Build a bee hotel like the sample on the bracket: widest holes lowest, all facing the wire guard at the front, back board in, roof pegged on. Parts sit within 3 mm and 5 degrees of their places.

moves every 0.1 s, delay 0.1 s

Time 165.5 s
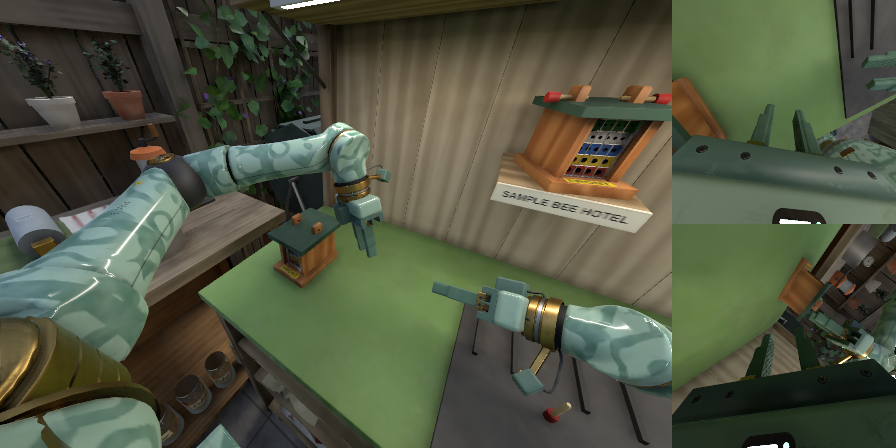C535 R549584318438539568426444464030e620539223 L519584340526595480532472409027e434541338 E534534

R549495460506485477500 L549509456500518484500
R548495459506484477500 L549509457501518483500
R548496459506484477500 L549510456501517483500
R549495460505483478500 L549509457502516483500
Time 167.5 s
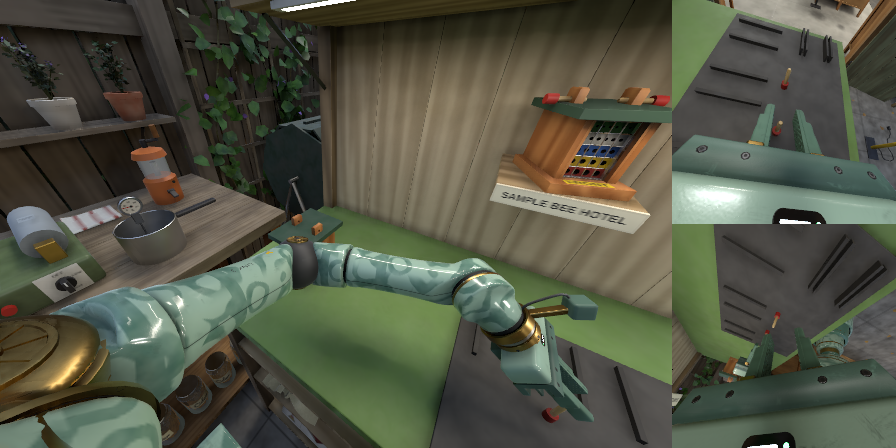C535 R635577248460588526505531405030e622537170 L587600279567558454444499417027e481573325 E534534

hold
hold
L500504500500500498500
L500509500
R500500500 L499516500500500499500
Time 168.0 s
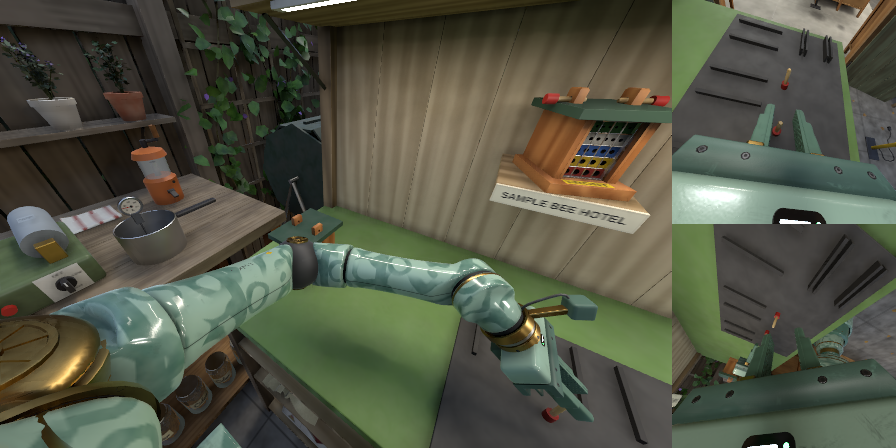C535 R635577248460588526505530405030e622537170 L587600279567558454444499417027e481574325 E534534

L499520500
L499524500
L500524500
L500520500
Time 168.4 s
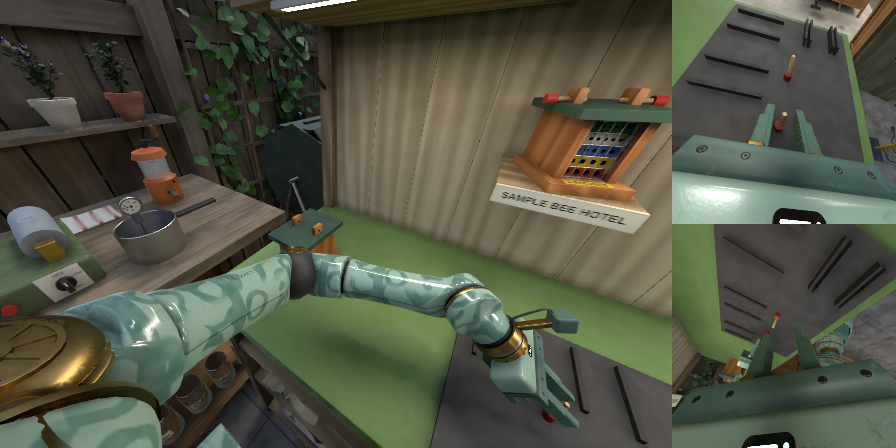C535 R635577248460588526505530405030e622537170 L587609279568557454444500417027e480579323 E534534

L500515500
L499509500
hold
hold
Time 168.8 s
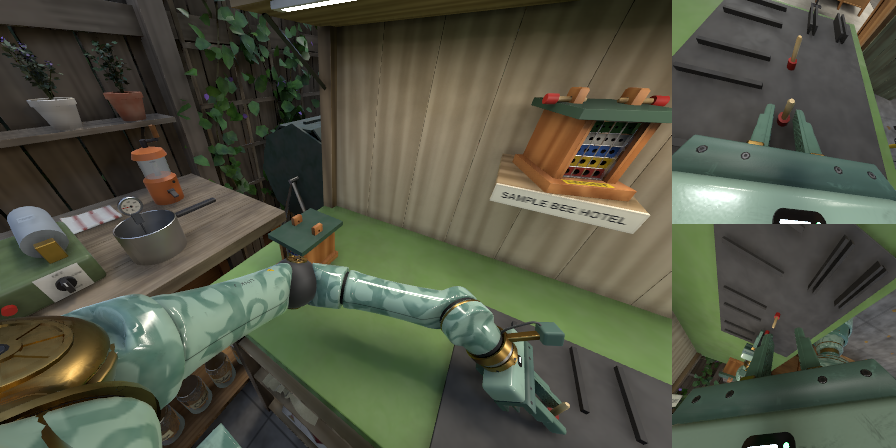C535 R635577248460588526505530405030e622537170 L587616280568557453444500417027e480582322 E534534

hold
L500499499500500500473
hold
hold
hold
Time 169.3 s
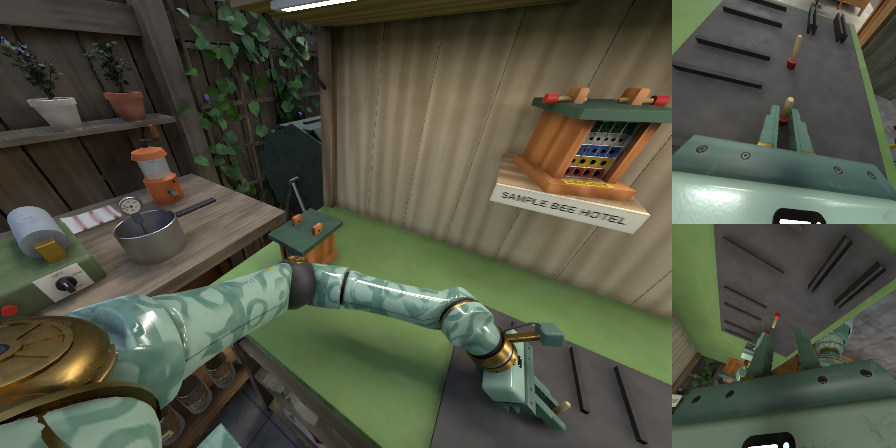C535 R635577248460588526505530405030e622537170 L587616279568557454444500417014e480582322 E534534

L499496500
L499490500
L499485501
L499483501499499501500
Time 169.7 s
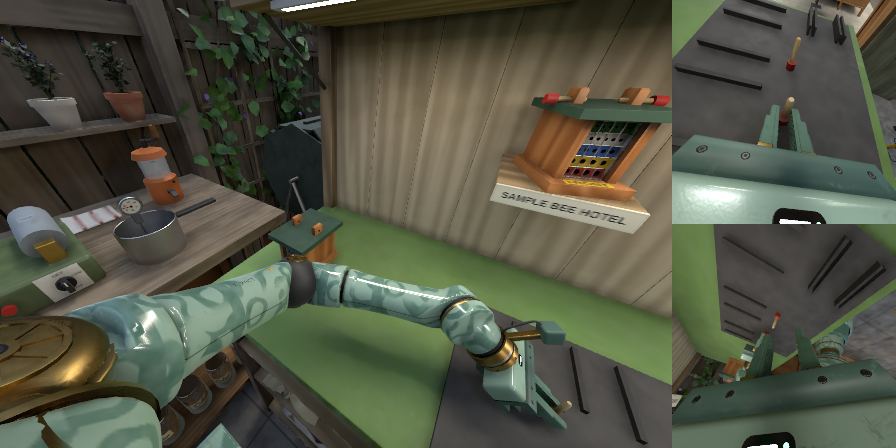C535 R635577248460588526505530405030e622537170 L587614279568557454444500417014e480581322 E534534

L494484504496496503500
L488489511492493506500
L480492518487489510500
L473492524483485515500
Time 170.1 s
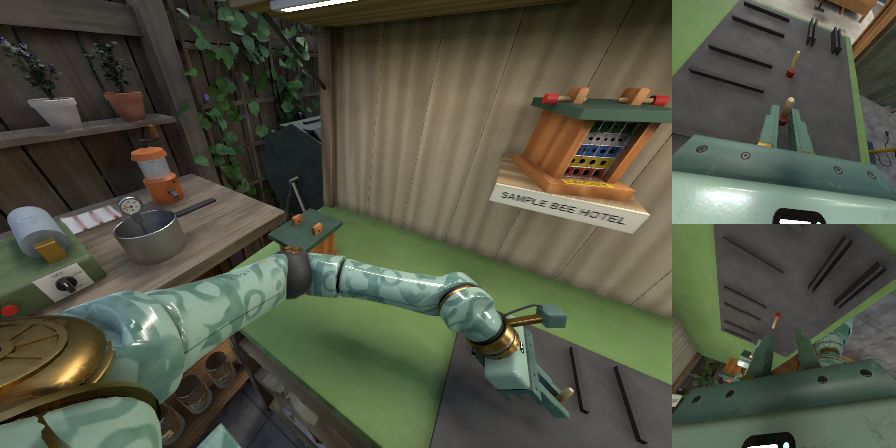C535 R635577248460588526505530405030e622537170 L585608282568557454449492414014e477578325 E534534

L468491528481482518500
L466491530479480519500
L465490531478478519500
L465490531479478519500
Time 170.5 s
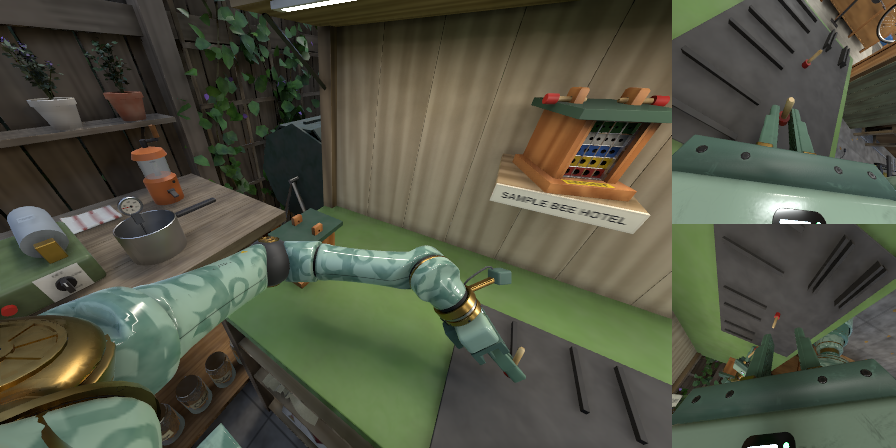C535 R635577248460588526505530405030e622537170 L572604294565562455478459411014e466576330 E534534

L465490531479478519500
L465490531479478519500
L465490531480477519500
L465490531480477519500
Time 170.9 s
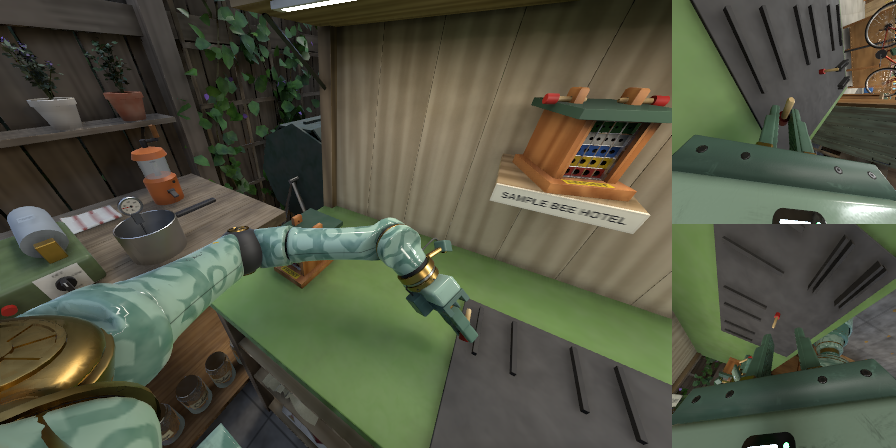C535 R635577248460588526505530405030e622537170 L557600307562566457520434428014e452572334 E534534

L465489532480476518500
L464490532481476518500
L464490532481476518500
L465490531481475519500
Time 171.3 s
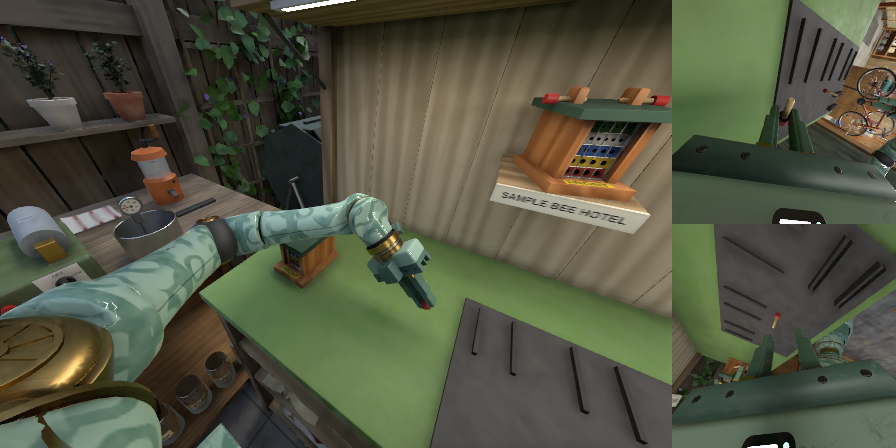C535 R635577248460588526505530405030e622537170 L543596320558570459559429462014e440567335 E534534

L465489532482475518500
L465490532483475518500
L464490532483474518500
L465490531483474517500
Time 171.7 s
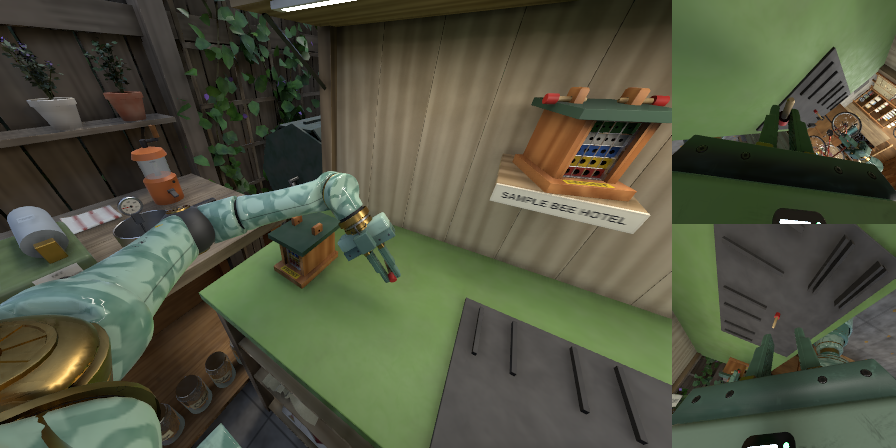C535 R635577248460588526505530405030e622537170 L528592334554574460582444506014e430561335 E534534

L465490531483473517500
L465490532484473517500
L466490531485474516500
L468491528486475515500
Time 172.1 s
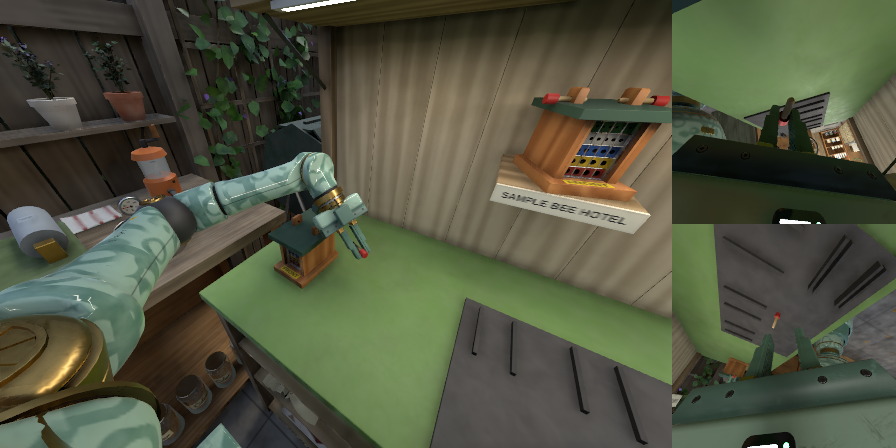C535 R635577248460588526505530405030e622537170 L513588347550578462582472550014e423556334 E534534

L473493523489479513500
L480496518492484510500
L488501511495490506500
L495506505498496503500
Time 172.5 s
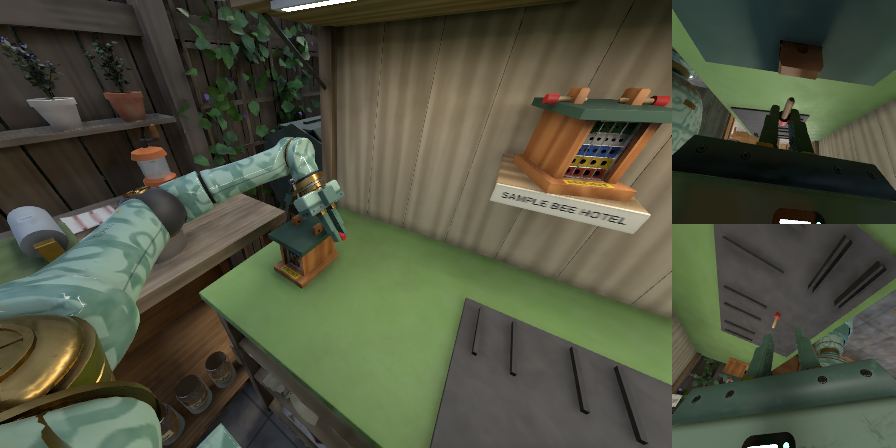C535 R635577248460588526505530405030e622537170 L502585358547581464564497576014e420552334 E534534

L498508501
L500504499500500500500
hold
hold
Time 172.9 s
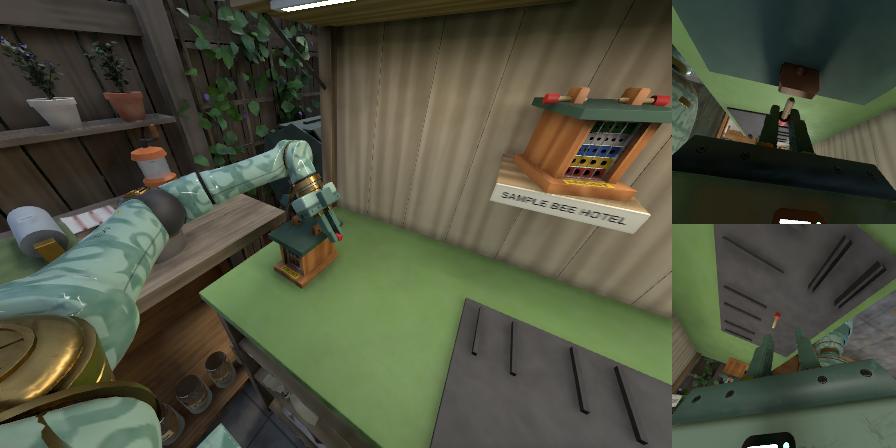C535 R635577248460588526505530405030e622537170 L500588359546581464561500579014e420552334 E534534

hold
L496502502500501500500
L493505504
L493507504500501500500
L495506503
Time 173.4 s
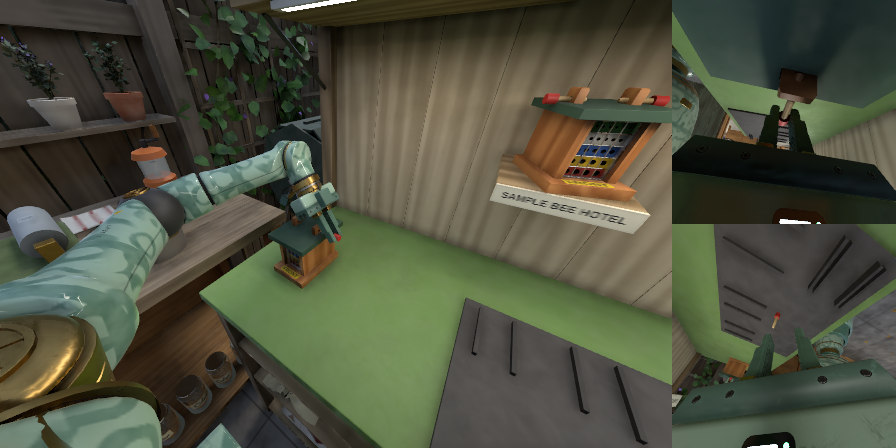C535 R635577248460588526505530405030e622537170 L499589360546581464562500578014e419553334 E534534

hold
hold
L500500500
hold
L500500500500501500509
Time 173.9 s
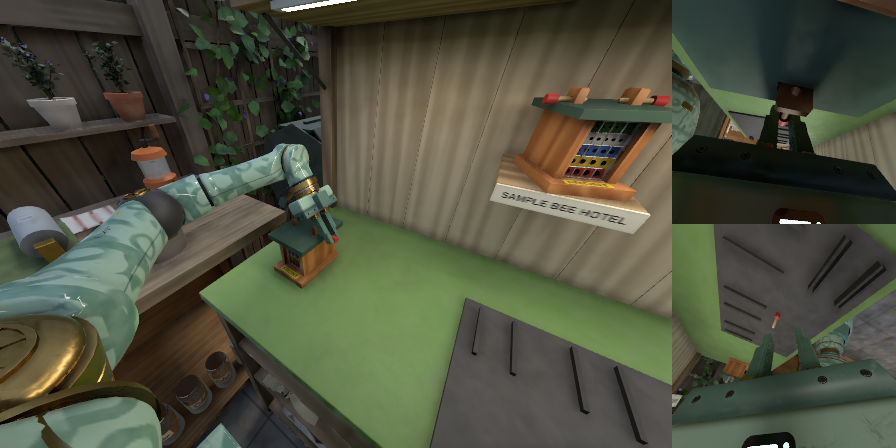C535 R635577248460588526505530405030e622537170 L498590361545581463563500578014e419553333 E534534

L499500500
L497499501500500500500
L496499502
L496499503500500500509
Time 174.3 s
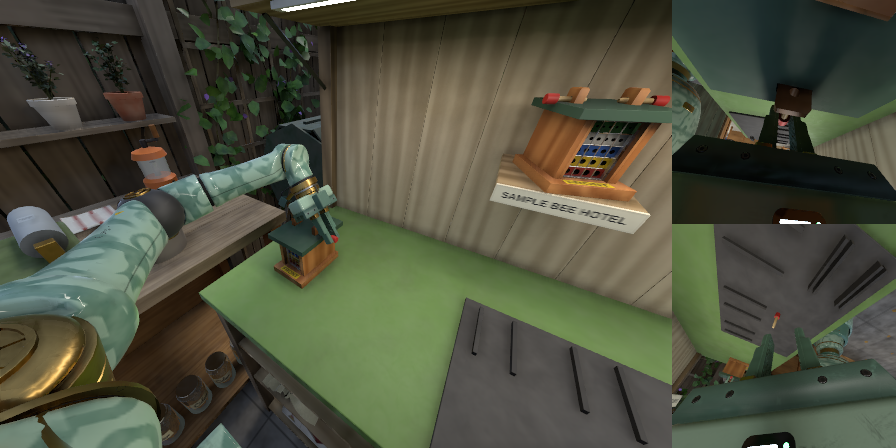C535 R635577248460588526505530405030e622537170 L497590361545581463563501578015e419553333 E534534

L496500503
L497500502
hold
hold
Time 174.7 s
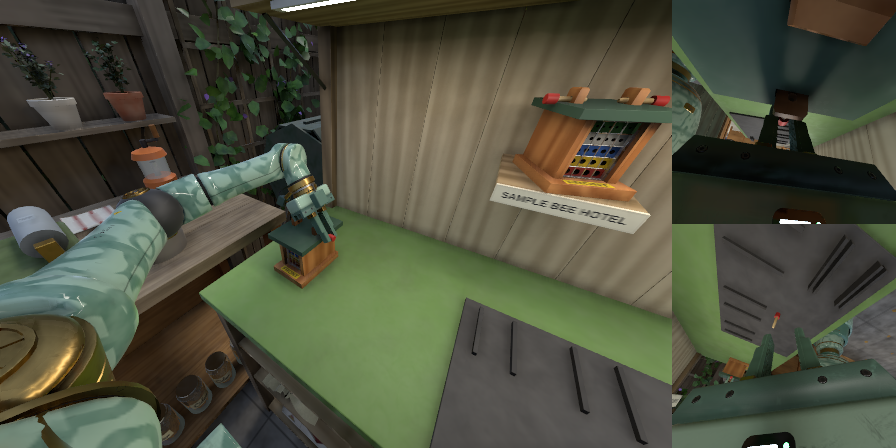C535 R635577248460588526505530405030e622537170 L496590362545581463563501578015e419553333 E534534

hold
L499499499500500499510
L499499499500500499509
hold
L500500500
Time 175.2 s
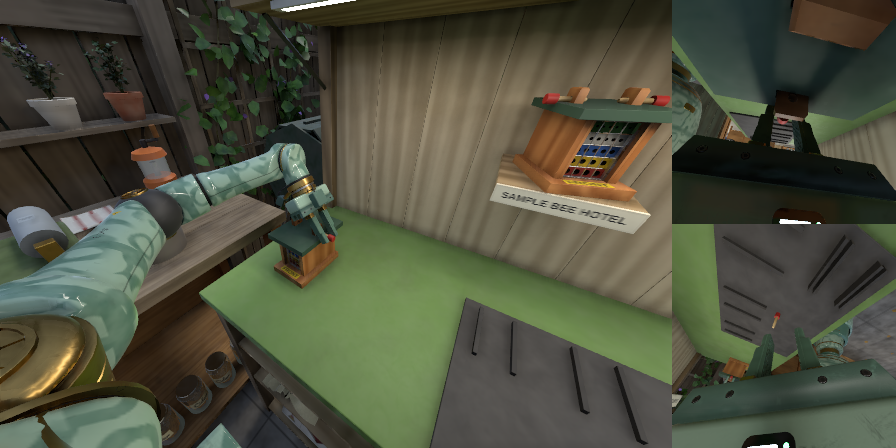C535 R635577248460588526505530405030e622537170 L496590362546581463563500578025e419553333 E534534

L500500500500500501500
L501500499502500503500
L502500498504500505500
L503500497507500509500
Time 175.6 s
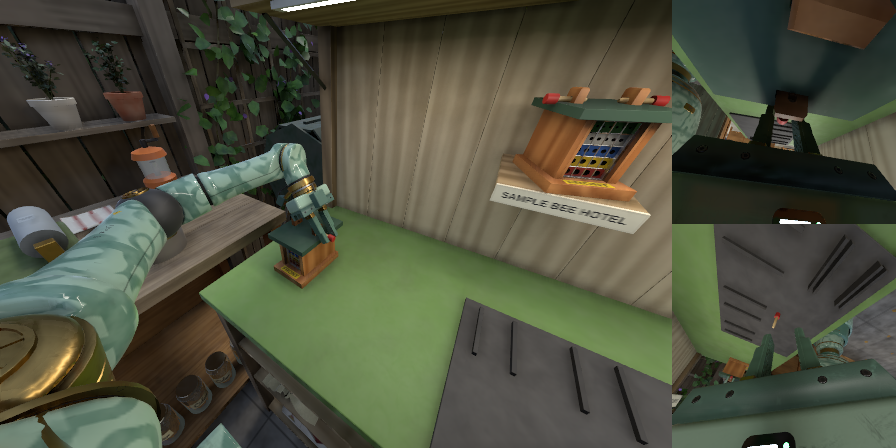C535 R635577248460588526505530405030e622537170 L496590362544582464563500578024e419552333 E534534

L505500495510500513500
L506501495512500515500
L506501495513500517500
L506500494514500518500
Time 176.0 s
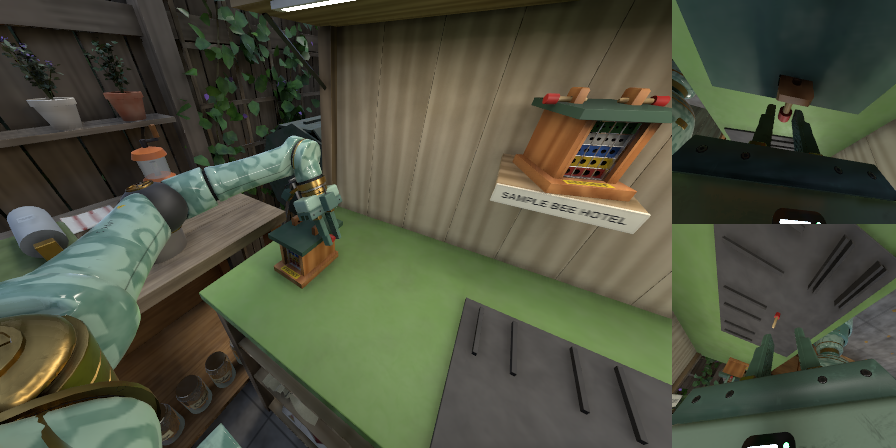C535 R635577248460588526505530405030e622537170 L498591361529592476563501578024e422549335 E534534

L506499495513500516500
L505499495511500514500
L503500496508500511500
L502500498505500507500
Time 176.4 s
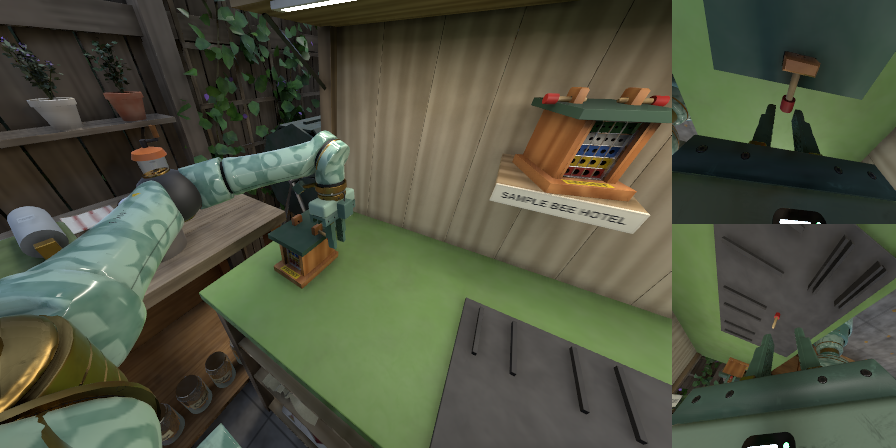C535 R635577248460588526505530405030e622537170 L500591359507600494563501578024e429545337 E534534

L501499499503500504500
hold
hold
hold
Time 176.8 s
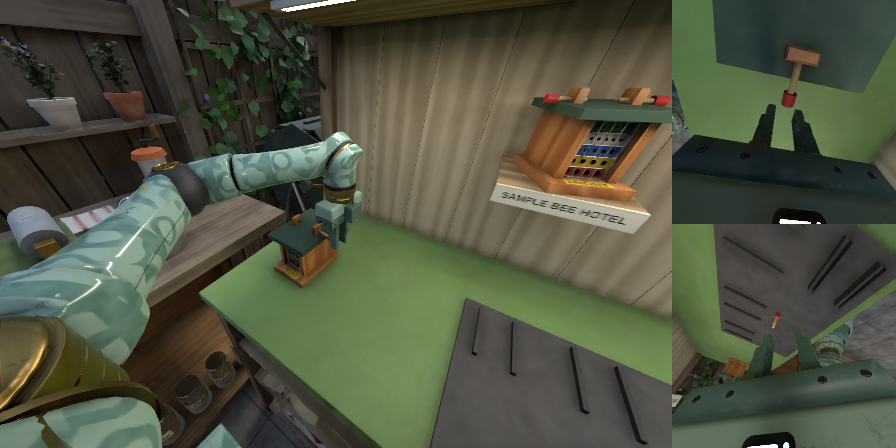C535 R635577248460588526505530405030e622537170 L501591358499600499562501578024e433543338 E534534

L500500500500500500476
hold
hold
hold
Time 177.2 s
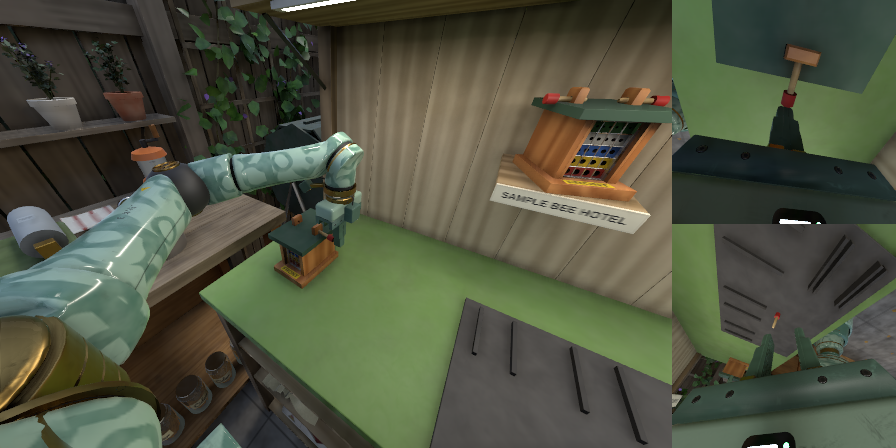C535 R635577248460588526505530405030e622537170 L501591358499600499562501578000e433543338 E534534

L498499500
L497499501
L496499503
L495500504
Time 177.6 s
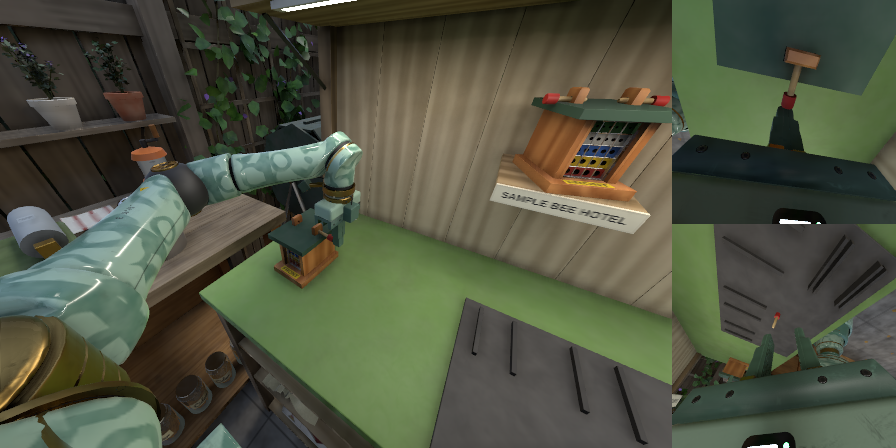C535 R635577248460588526505530405030e622537170 L500591359499600499562501578000e432543338 E534534

L494500504500499500500
L494499504
L494499504
L495499504
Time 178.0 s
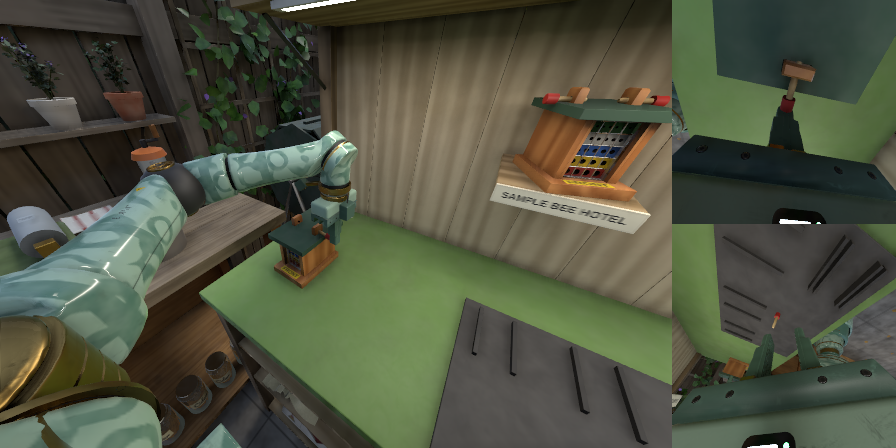C535 R635577248460588526505530405030e622537170 L498591361499600499562501579000e431543337 E534534

L496500503
hold
hold
hold
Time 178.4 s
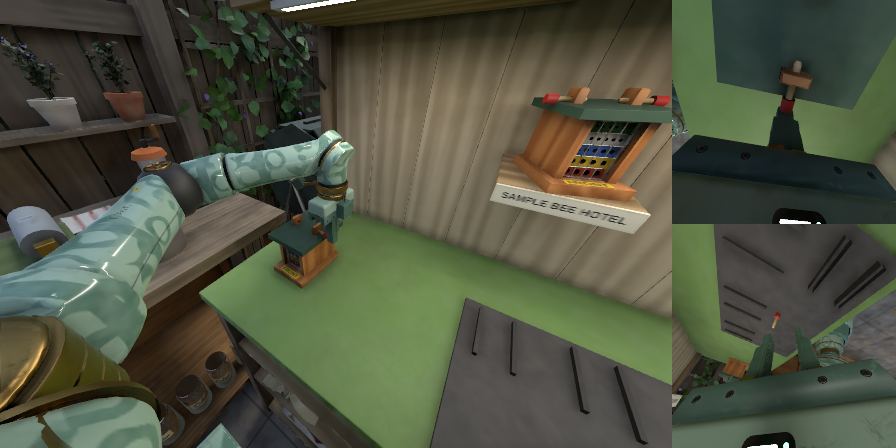C535 R635577248460588526505530405030e622537170 L497591362499600499562501579000e430543337 E534534

L504499496500500500527
L507497494
L506489495
L504481497
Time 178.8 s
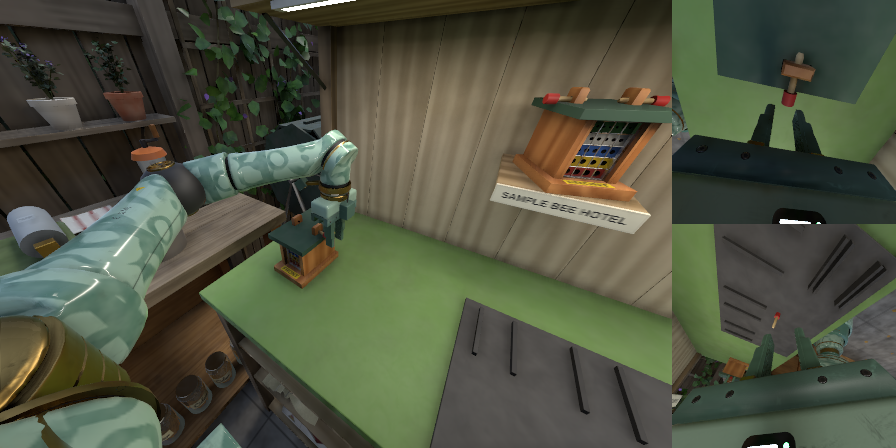C535 R635577248460588526505530405030e622537170 L499590360499600499562501579027e431543337 E534534

L504482495500502499500
L507488492499506498500
L514496484498513497500
L523501476497520495500
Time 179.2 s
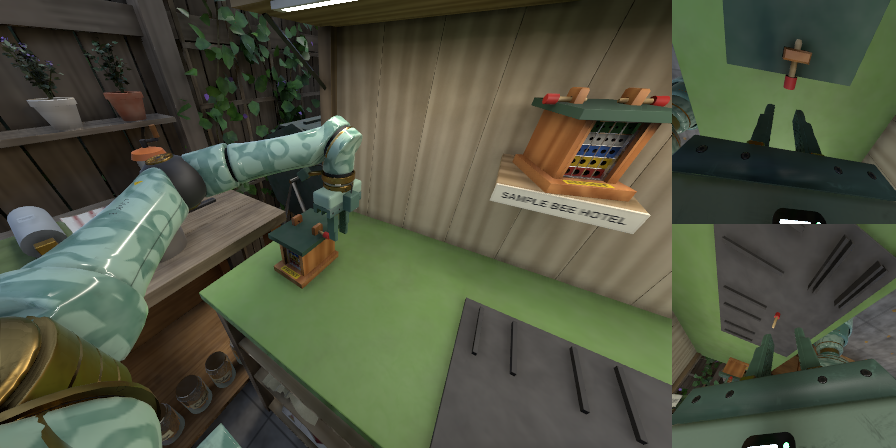C535 R635577248460588526505530405030e622537170 L502584358501600498567500575027e432540338 E534534

L531505467497526492500
L537506461497531489500
L539506459497533488500
L539505459498533488500
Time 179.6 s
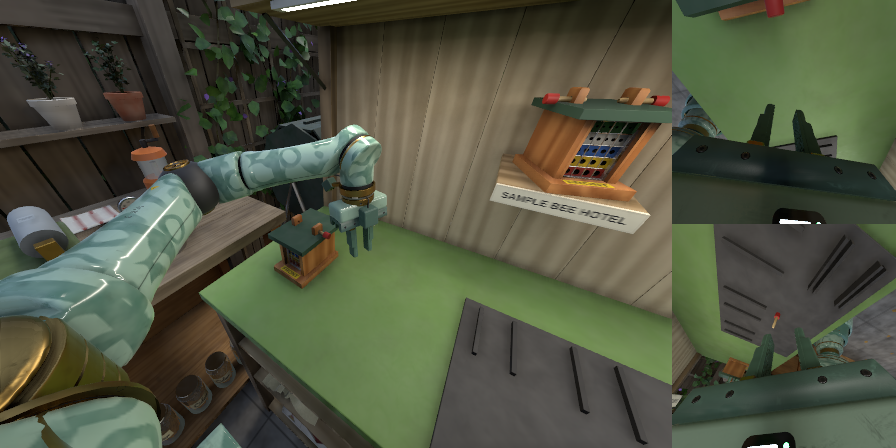C535 R635577248460588526505530405030e622537170 L515586343512599492590493542027e437543339 E534534

L539505459500533487500
L540506458501533485500
L540505459502532484500
L539505459503532484500
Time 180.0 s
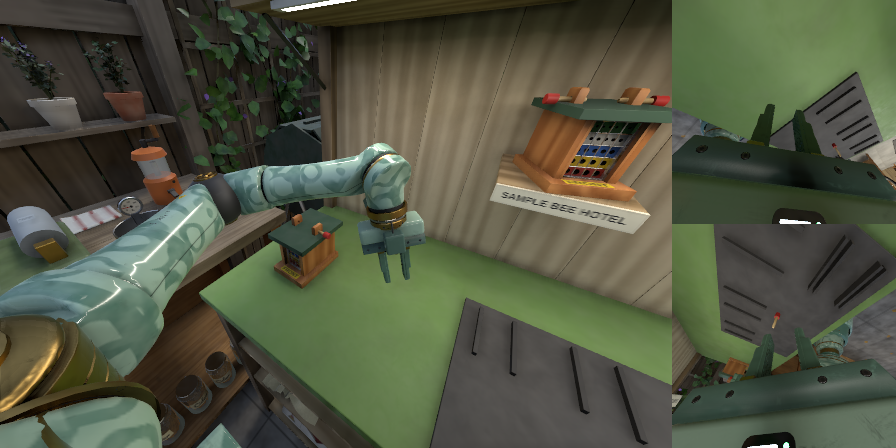C535 R635577248460588526505530405030e622537170 L532589326524596483597475496027e446548339 E534534

L540505459504532484500
L541505459505531483500
L541505461506530482500
L542505462507530481500
